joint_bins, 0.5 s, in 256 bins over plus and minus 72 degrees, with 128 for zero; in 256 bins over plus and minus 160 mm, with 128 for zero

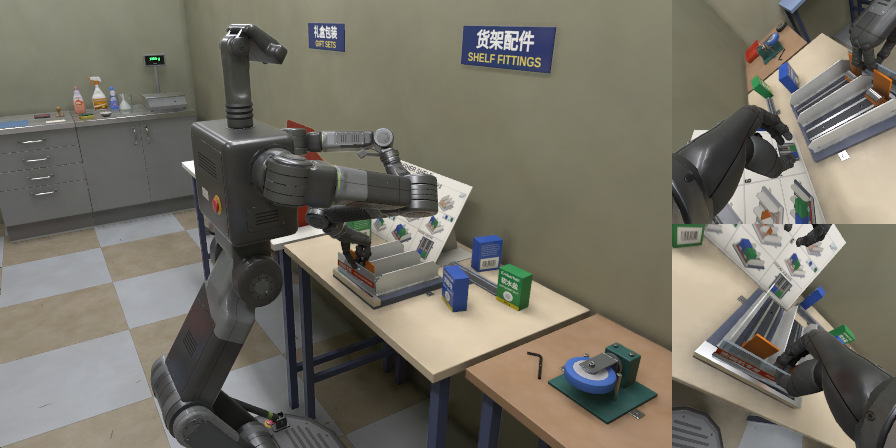R joints 77 9 -118 123 30 -100 123, 316 -5 91, 7 -8 -99, 100 -3 7, 0, tips 15 38 124, 25 50 125, 6 52 125, -10 43 56, -22 42 51. L joints 75 31 -75 66 107 -70 -59, 549 117 194, 0 0 -100, -5 100 0, 20, tips 15 -29 124, 24 -64 126, 6 -64 125, -10 -40 66, -22 -39 60. Torso joints 376. Base. Camera -423 -1198 786, 45 81 -37, 87 -49 -2

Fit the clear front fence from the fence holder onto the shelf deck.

126 128 127 126 126 129 128 0 128 128 128 128 128 128 128 128 128 128 128 128 128 128 128 128 128 128 128 128 128 128 52 128 128 128 128 128 128 128 128 128 128 128 128 128 128 128 128 128 128 128
